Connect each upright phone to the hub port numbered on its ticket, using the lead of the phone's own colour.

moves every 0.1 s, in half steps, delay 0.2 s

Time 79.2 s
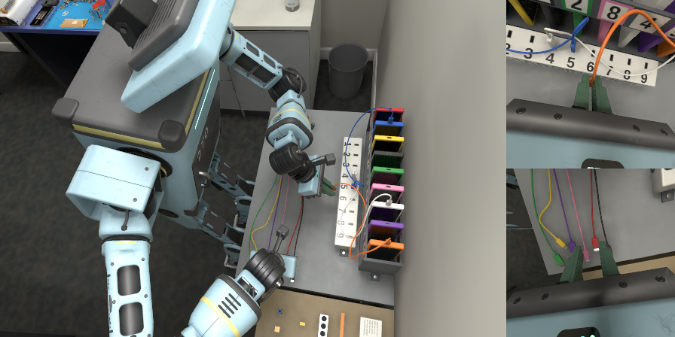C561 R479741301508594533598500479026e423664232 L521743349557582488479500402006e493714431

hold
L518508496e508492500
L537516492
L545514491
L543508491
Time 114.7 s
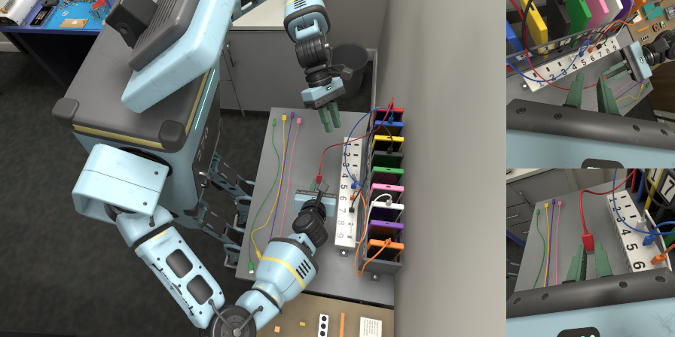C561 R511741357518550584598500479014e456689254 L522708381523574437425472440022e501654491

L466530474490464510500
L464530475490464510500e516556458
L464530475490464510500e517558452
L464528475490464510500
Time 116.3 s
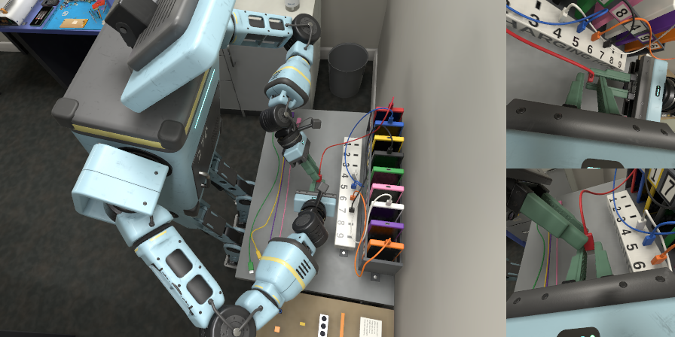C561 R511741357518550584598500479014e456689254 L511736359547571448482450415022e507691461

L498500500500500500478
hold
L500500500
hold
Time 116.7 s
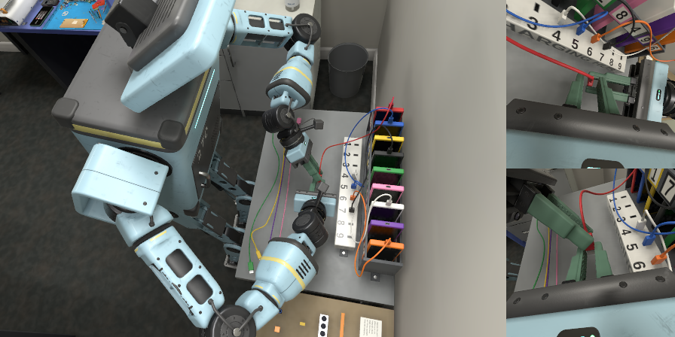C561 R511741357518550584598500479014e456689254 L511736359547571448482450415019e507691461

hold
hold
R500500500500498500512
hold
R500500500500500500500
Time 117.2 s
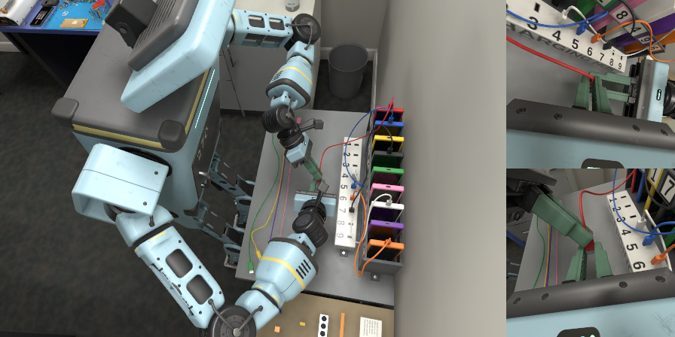C561 R511741357518550584598500479014e456689254 L511736359547571448482450415006e507691461

hold
R494490481
R485470444496500501500
R471468416488500502500e454448444 L504502511508500498500
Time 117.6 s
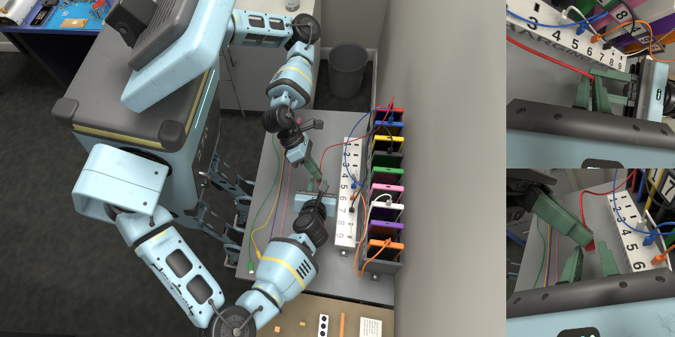C561 R511741357518550585598500480026e456689254 L511736359547571448482450415006e507691461

R459484408478500504500e454436446 L513504532524500495500
R450504412471500506500e456438454 L520508547533500493500
R448510417465500507500 L524508550535500493500
R445514417463500509500 L522510551537498492500e516470489
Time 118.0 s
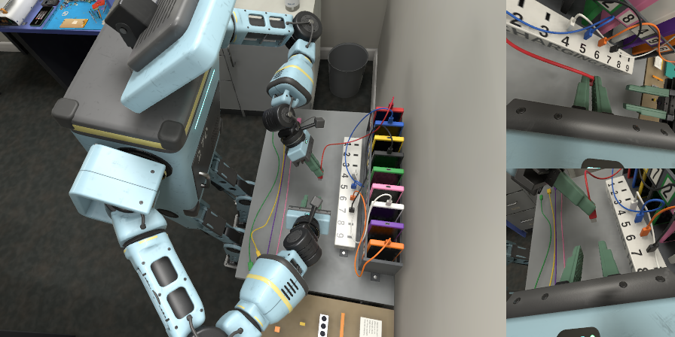C561 R504736339517560578598500479026e447679244 L513737363549575456481460410006e508689461

R446514415463500508500 L522506551537498492500e516470487
R446514413463498508500 L528510545535500493500e512478487
R444514415465498509500 L534520538531500494500e510486490
R446512417465500507500 L544524524522498496500
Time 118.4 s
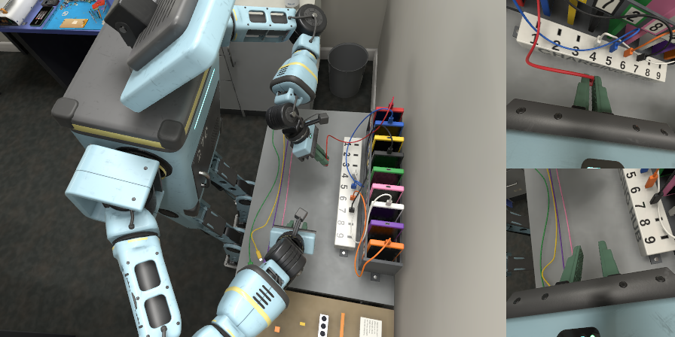C561 R492739321513580559598499479026e437669237 L519738374554581477480487403006e511682460

R446512415463500508500 L550526504
R458508435471500506500 L552524494502500500500
R481504469 L551516490
R496502493496498503500 L549508490e505492493
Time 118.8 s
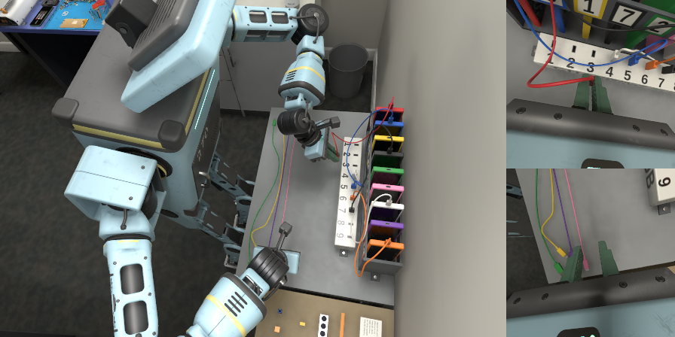C561 R480741303508593536598500479026e426663233 L528744378556582489480500402006e512681458

L545502491e507488493
L535500493
L525502495
L518504496
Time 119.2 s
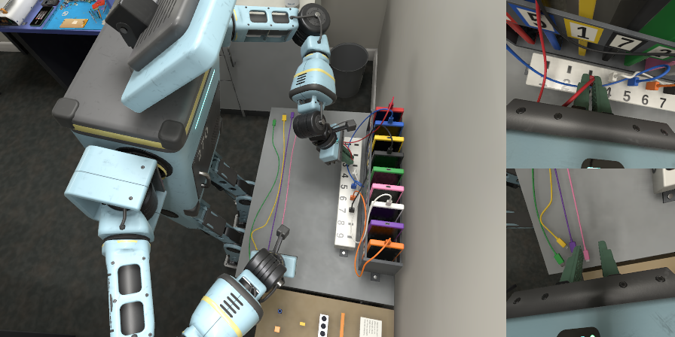C561 R479741301507594533598500480026e424662232 L539746376556582488480500402006e513679456

L508506498
L502508500
L500510500
L498508500
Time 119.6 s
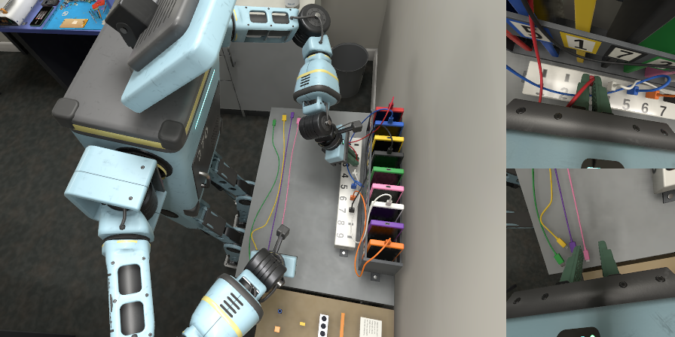C561 R479741301507594533598500480026e424662232 L542747375556582488480500402006e513680456

L498506500
hold
hold
hold
L498510500
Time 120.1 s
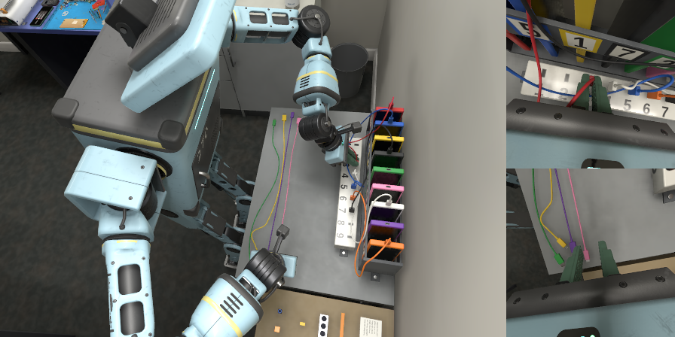C561 R479741301507594533598500480026e424663232 L542748375556582488480500402006e513680456

L498518502
L498522502
L498522502
L498524502
hold
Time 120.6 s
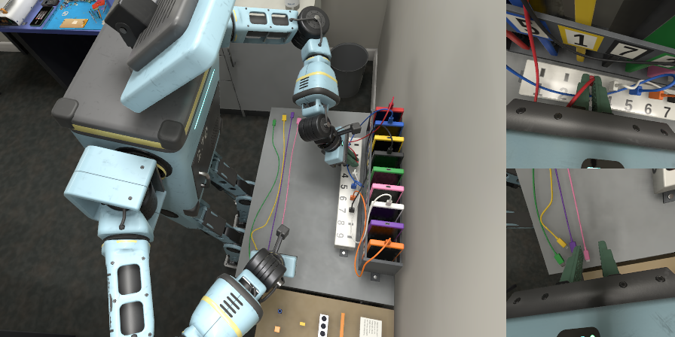C561 R479741301507594533598500480026e424662232 L541749375557581488480500402006e513681456

hold
hold
L498514502
L500504500501500504511
L500502500
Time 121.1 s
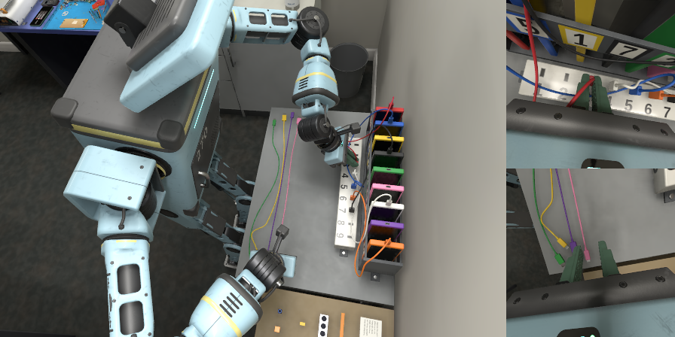C561 R479741301506594533598500480026e424663232 L541749375557581488480500402006e513681456

Le504490497
hold
R498502500498500500493 L496496501
R498506498488500502500 L488474502500500500500
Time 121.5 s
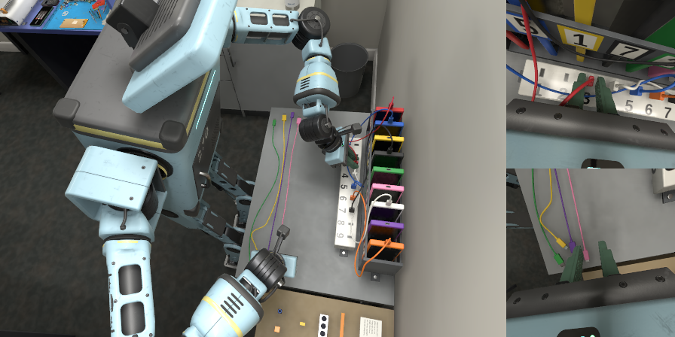C561 R479741301507594533598500480026e424663232 L542749375556582488480500402017e513681455

R495510497478500504500 L475452505500502498500
R495512495475500505500 L449448510504510499500
R495514495475500505500 L427454515507518503500e502474520
R495512495475502505500 L418464521509524506500e501472524
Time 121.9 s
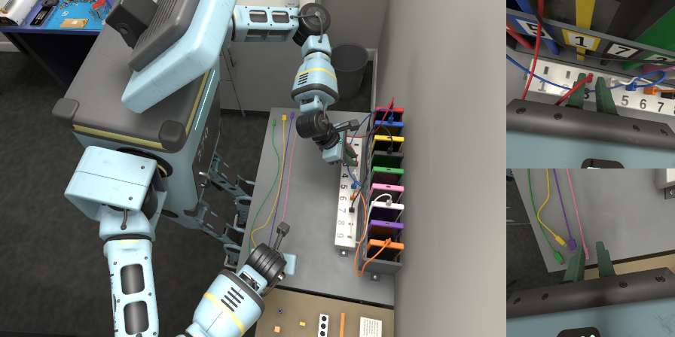C561 R479742300505597523598500480019e429664233 L537742376557581487478500402017e514678458

R495510495475502505500 L420478526512530508506e497476527
R495510495475500505500 L438492535514534509500e495478536
R495510495473500506500 L459502541514534509500e491476545
R495510495473500506500 L474510544514534509500e486476550
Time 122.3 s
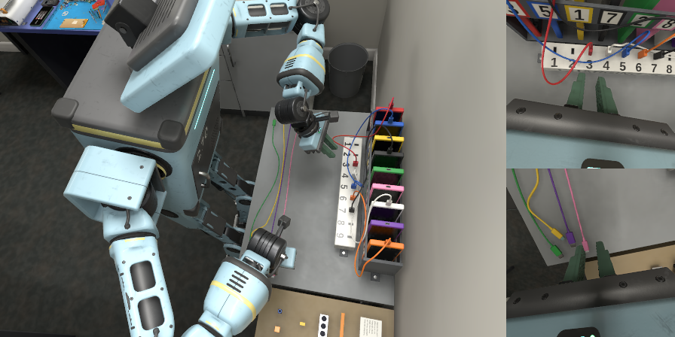C561 R478745299501600507598500479019e436665235 L522735380551584483462505408023e514673462

R495510495475500505500 L480512545514534509500e482474551
R495510495475500505500 L482512544514534509500e482474551
R495510495475500505500 L483512546512534510500e479476549
R495510495475500505500 L483514546512534510500e481476547
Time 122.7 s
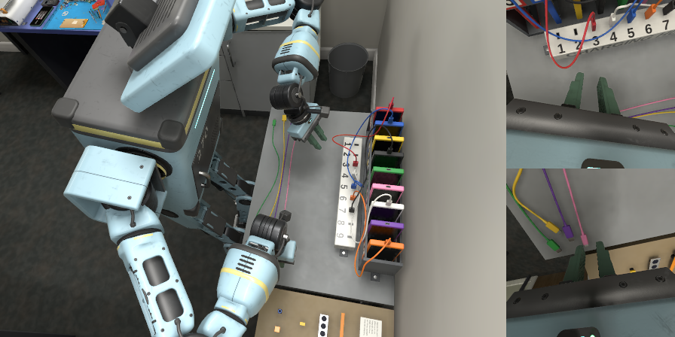C561 R477747298497599487598500480019e446668240 L515736389541589481439511421023e511668473

R495508495475500505500e549510531 L483512546514534507500e480476541
R495506495473500506500 L483510546514532507500
R495508495473500506500 L483512548514532509500
R493510497475500507500 L481514549514534509500
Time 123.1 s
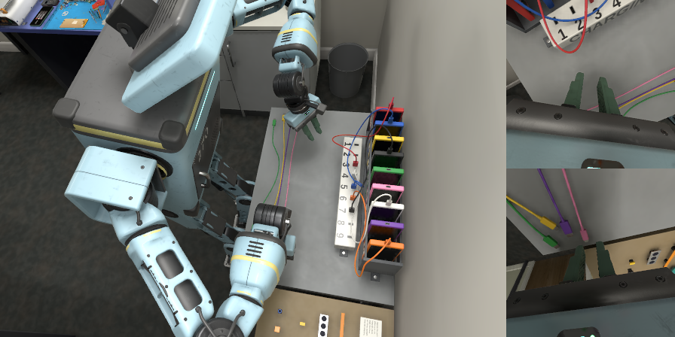C561 R475749297494595468598500480019e456671246 L511739399530593480421513441023e506663483

R493506497475500505500 L483510548514534509500
R495506497475500505500e541508541 L483510546512534510500
R495508495475500505500e546498544 L483512548512534510500
R495506497475500505500e542502545 L483512548514534507500
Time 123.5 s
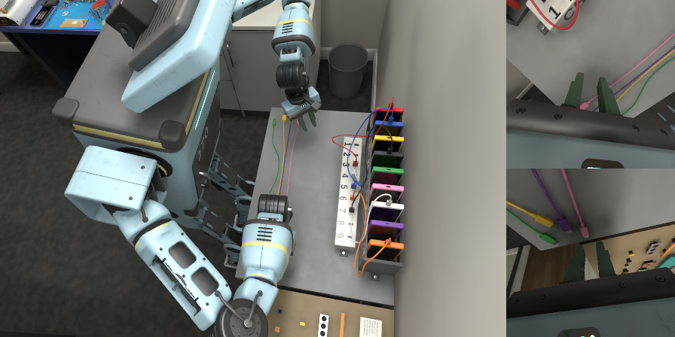C561 R474750296490586450598500480019e465674254 L508741410519597483408512464023e501659490

R493506497475500505500e538504547 L483512548514534507500e475500526
R495504497475500505500e541500551 L483510548514534509500e475502526
R497504496475500505500e541498553 L484512550514534509500e478500523
R495506497475502507500e537502554 L484514550514534509500e476508523
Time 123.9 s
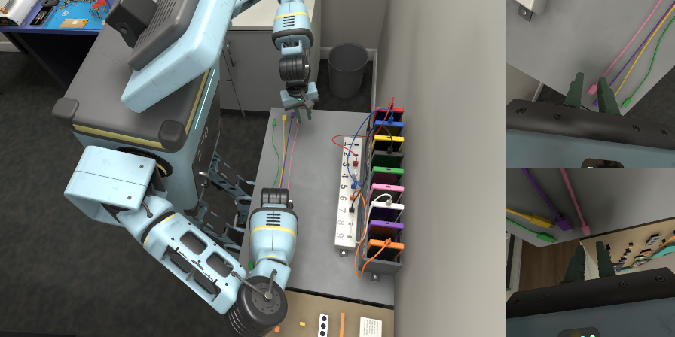C561 R473752295487574435598500480019e474675263 L504743420510599489401508489023e496657496

R495504497475502505500 L485518548514532507500e476512521
R496504499475500505500e523510553 L489540535509524506500e493516504
R494506499476500505500e525506554 L493560518505514503500e505526493
R498504498484500503500 L497546507e505524493
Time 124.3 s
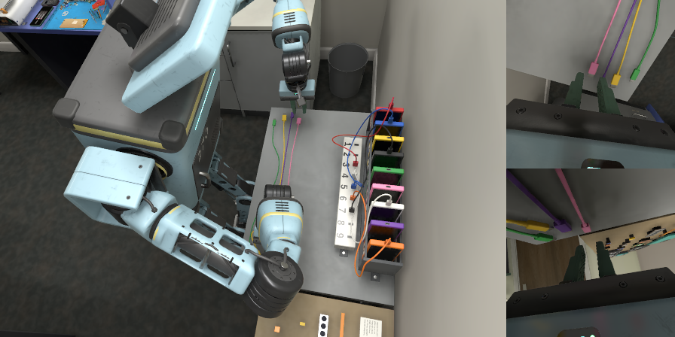C561 R472752295483558420598500479019e483676277 L500748432501600498401501517023e490659501

Le500510498
L500498500
hold
hold
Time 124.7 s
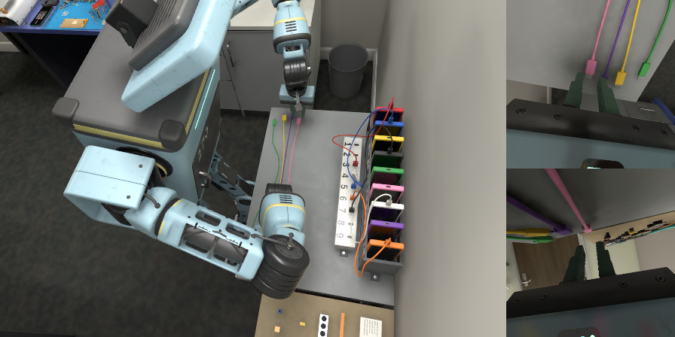C561 R472753294483550415598499480019e485676282 L500755433500600499402500521023e491662500

hold
R504512497 L504512499
R505524497 L508524498
R504524497 L506524499
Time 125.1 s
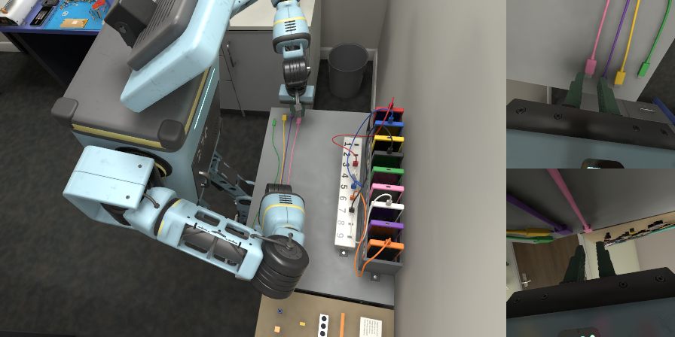C561 R472753294483550415598499480019e484676282 L500755433500600499402500521023e491662500

R502518500500502500500 L502518500
R500516500 L500516500
R500516500 L500516500
R500510500
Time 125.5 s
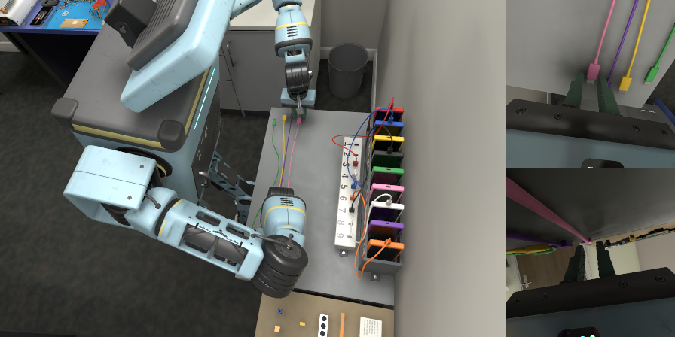C561 R472759294482550415598500479019e484679283 L500760433500600499402500521023e492664498

hold
hold
R500504500502500500481 L500504500500500500477
hold
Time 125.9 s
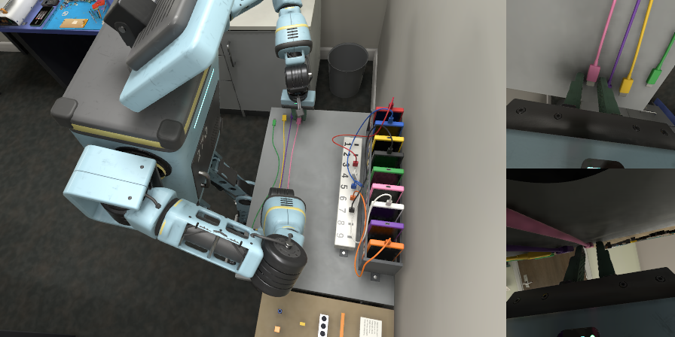C561 R472759294482549415598500479019e484680284 L500761433500600499402500521023e493665498

hold
hold
hold
hold
R506460507509498496500 L501474496496500501500
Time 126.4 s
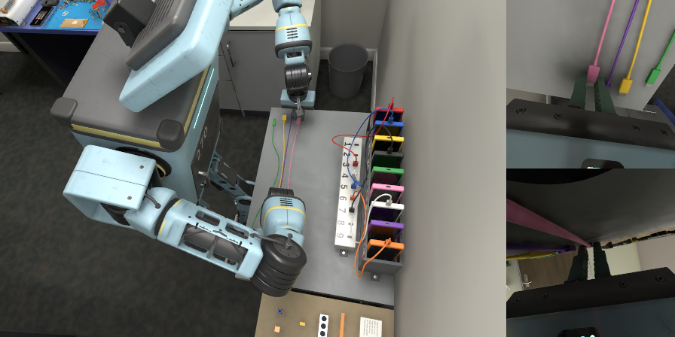C561 R472759294481549415598500479011e484680284 L500761433499600499402500521014e493665498

R507418515519500494500 L500446490492500502500
R508396521525500495500e509398462 L497430486490500502500
R511402526526500497500e509392476 L493432485490500502500
R528416535530502496500e499408476 L498434478486500503500
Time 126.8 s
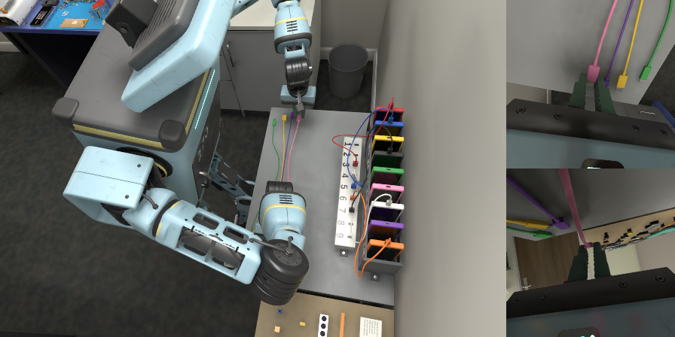C561 R473745297484560422598500479011e485667277 L500752431499600495402500521014e489661502

R544432544534502495500 L502440469482500504500
R554448546535500493500 L506454458480500504500
R561456549537500491500 L508470449478500504500
R561462549537500492500 L509488445477500507500e518496486
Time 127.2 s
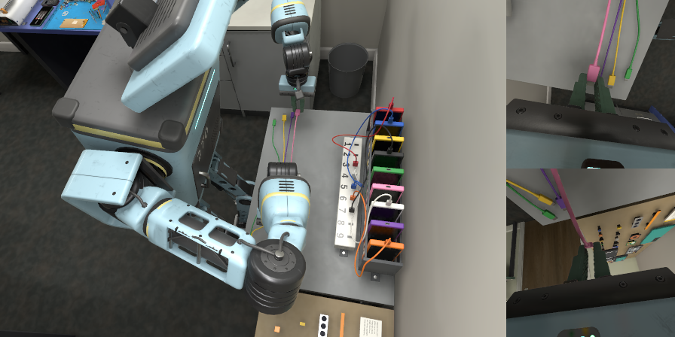C561 R480731305485576436598501479011e484654273 L500740426497599485402500521014e486658505

R563462550535500493500 L511498443476500505500e521500483
R563462550535498493500 L512502440476500505500
R561462551537500492500 L510506441476500505500
R562460553537500491500 L510504441476500505500
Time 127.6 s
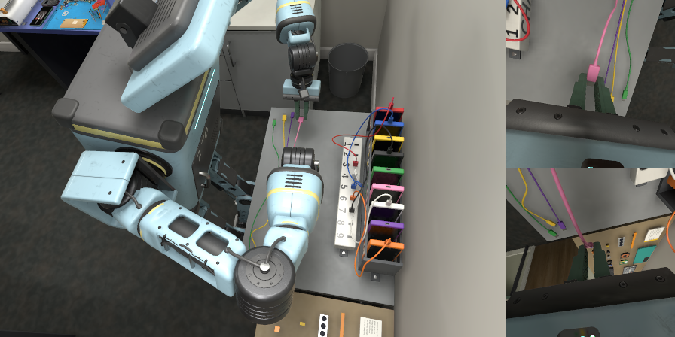C561 R494722315490591459598501479011e481647268 L502737414493595468402500521014e489657502

R562458553537500491500 L511504443476500505500
R562458553535500493500 L513504442475500505500
R563458550537500492500 L513504442475498505500
R565460548537500492500 L511504443476498505500e522516475
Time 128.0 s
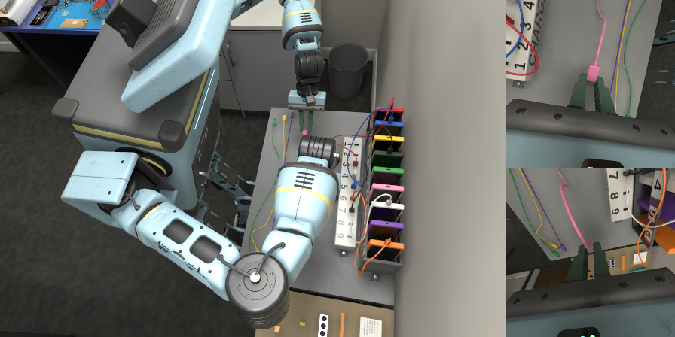C561 R507713327496599485598500479011e479645266 L505738401490587452402500521014e494660498

R568462541537500491500 L511504443476500505500
R574466532537500491500 L513502442476500503500
R582468522537500492500 L513502442476500503500
R591474508535500493500 L511504443476500505500
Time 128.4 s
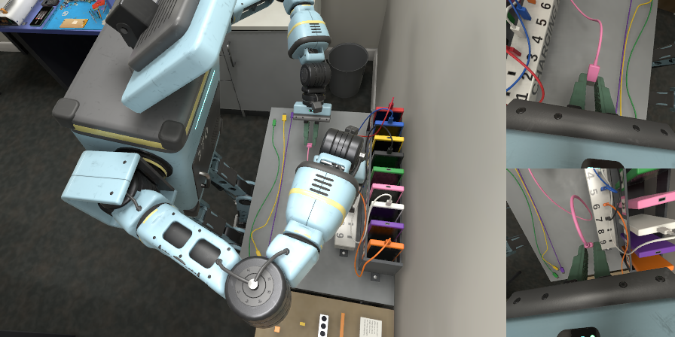C561 R524704337503599516598500479011e479647265 L508739387487575436402500520014e500666491

R597484495535500491500 L511502443476500505500
R597498486533500491500 L513502442476498505500
R589516488527500492500e512534520 L511502443476498505500
R563540498517500494500e513532524 L511502445476500505500
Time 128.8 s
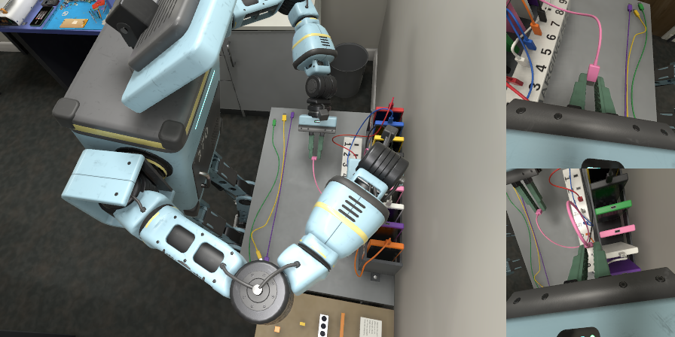C561 R542700337508592538598500479011e480652266 L510740376485564425402500520014e502672487

R534558507 L510500451476500505500
R514558509 L506500470
R506546507 L502500489
R503530504500500500500
